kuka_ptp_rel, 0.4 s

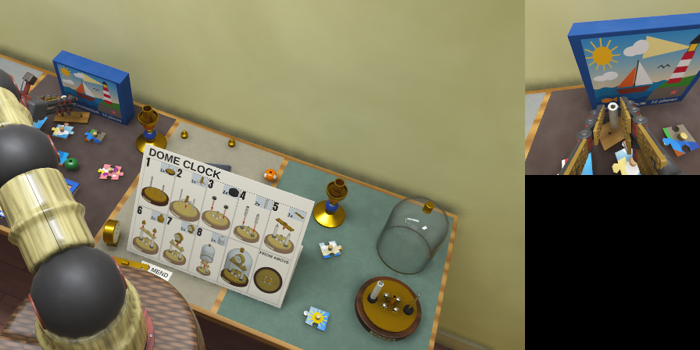R joints -42 74 18 48 -86 45 -50, 795 421 67, 77 -25 -58, -31 -95 -1, 28. Torso joints 388. Base. Camera -265 -241 1245, 61 3 -79, 15 -98 9

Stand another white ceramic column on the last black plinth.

GRIP(7.6)
